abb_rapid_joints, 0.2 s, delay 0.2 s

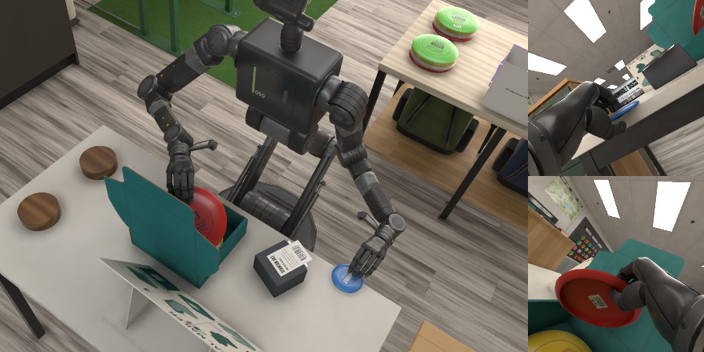R joints 32 37 -50 119 -11 -19 56, 486 -2 200, 63 58 -53, 39 36 85, 0, tips 15 41 122, 21 55 124, 5 55 123, -12 56 121, -28 55 109. L joints -20 2 57 93 123 -63 -102, 280 474 8, 87 -7 -49, -49 4 -87, 27, tips 15 -24 124, 21 -66 125, 4 -66 126, -12 -67 122, -28 -69 109. Torso joints 277. Base. Camera 1132 542 1378, -56 -28 -78, -55 83 10
T_ROB_R: MoveAbsJ [32.3,36.9,-49.6,119.1,-11.0,-19.0,55.8], vmax, fine, tool0;
T_ROB_R: g_MoveTo 0.0;
T_ROB_R: Set_thumb [15.2,41.2,121.5];
T_ROB_R: Set_index [20.6,55.0,124.0];
T_ROB_R: Set_middle [4.5,55.2,123.0];
T_ROB_R: Set_ring [-12.0,55.6,120.8];
T_ROB_R: Set_little [-27.6,54.8,108.8];
T_ROB_L: MoveAbsJ [-20.4,2.4,56.8,93.5,123.1,-63.2,-102.3], vmax, fine, tool0;
T_ROB_L: g_MoveTo 26.8;
T_ROB_L: Set_thumb [15.4,-24.3,124.2];
T_ROB_L: Set_index [20.8,-65.9,125.5];
T_ROB_L: Set_middle [3.9,-66.3,125.5];
T_ROB_L: Set_ring [-12.4,-66.8,121.7];
T_ROB_L: Set_little [-27.7,-68.7,109.1];
Set_torso [277.1];
Set_base [0.0,0.0,0.0];

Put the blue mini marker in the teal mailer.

T_ROB_R: MoveAbsJ [28.7,37.2,-50.1,117.6,-13.0,-18.1,55.3], vmax, fine, tool0;
T_ROB_R: Set_thumb [16.1,55.5,115.9];
T_ROB_R: Set_index [20.2,39.3,116.1];
T_ROB_R: Set_middle [4.4,49.8,120.1];
T_ROB_R: Set_ring [-12.0,52.4,120.1];
T_ROB_R: Set_little [-27.5,54.6,108.8];
T_ROB_L: MoveAbsJ [-20.4,2.4,56.8,93.4,123.1,-63.3,-102.3], vmax, fine, tool0;
T_ROB_L: g_MoveTo 13.6;
T_ROB_L: Set_thumb [15.0,-30.7,124.2];
T_ROB_L: Set_index [20.8,-58.7,125.5];
T_ROB_L: Set_middle [3.9,-60.2,125.2];
T_ROB_L: Set_ring [-12.4,-58.5,121.7];
T_ROB_L: Set_little [-27.8,-60.4,109.1];
Set_base [-0.1,-0.1,0.0];
